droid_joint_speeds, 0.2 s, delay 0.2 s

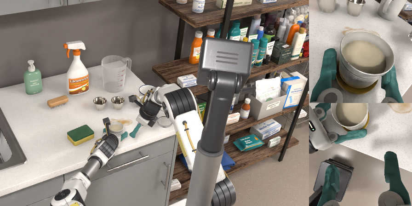R joints -2 43 -21 88 -135 -44 -78, 579 -245 998, 31 21 -93, 57 -82 0, 72. L joints 3 118 102 57 -157 17 -140, 658 -188 934, 71 -62 -33, -66 -75 0, 72. Torso joints 716. Camera -468 440 2037, 66 -47 -59, -53 -84 9

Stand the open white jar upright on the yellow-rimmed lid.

[0.00, 0.00, 0.00, 0.00, 0.00, 0.00, 0.00, 0.00, 0.10, 0.03, -0.01, 0.17, -0.03, 0.08, 0.01, 0.00, 0.000]
